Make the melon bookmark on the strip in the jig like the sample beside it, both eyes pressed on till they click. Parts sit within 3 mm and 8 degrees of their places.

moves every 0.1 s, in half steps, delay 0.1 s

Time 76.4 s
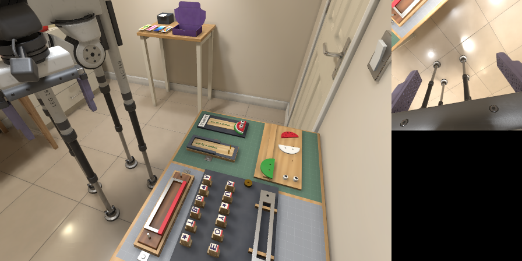C542 R433565332500600499429499430110e353533366

hold
E490503
E466508
E436516
E416520
E417520
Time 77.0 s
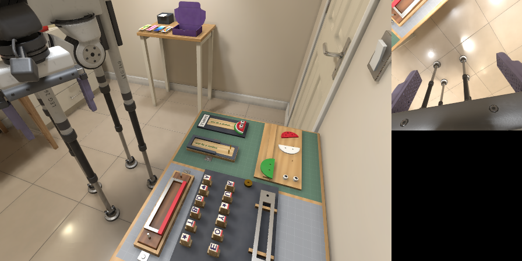C542 R433565332500600499429499430110e353533366

E440515
hold
hold
hold
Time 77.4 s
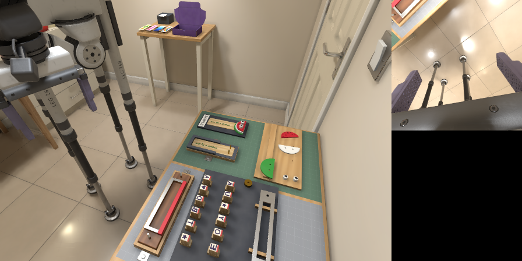C542 R433565332500600499429499430110e353533366

hold
hold
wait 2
B505498507
B514494520
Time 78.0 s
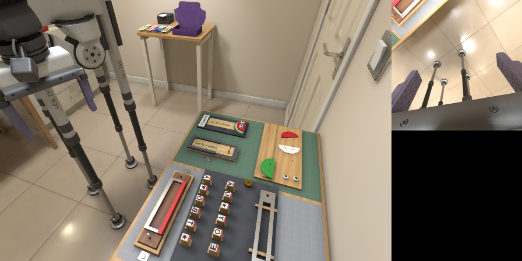C542 R433565332500600499429499430110e353533366

B525488537
B536484552
B544481563
B549480571
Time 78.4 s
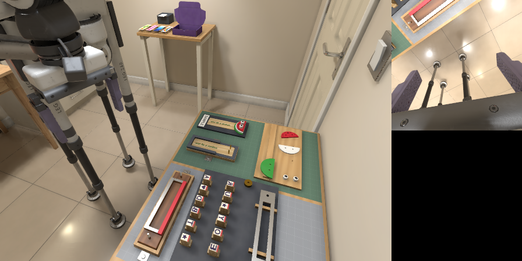C542 R452565330500600499437499422110e366533357

B550480573
B549480572
B545482566
B539484557
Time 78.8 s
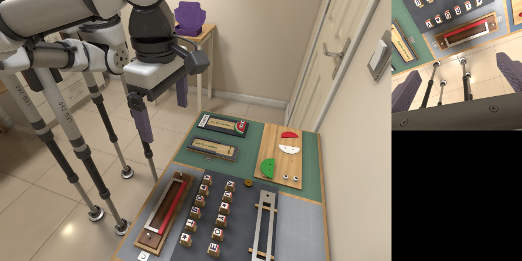C542 R489565332500600499454499411110e398533341

B530487543
B519491528
hold
hold
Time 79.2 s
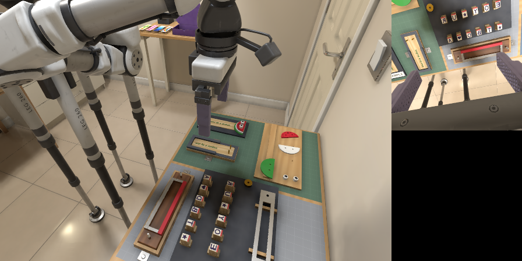C542 R509566335500600499464499407110e421533334

hold
hold
hold
hold
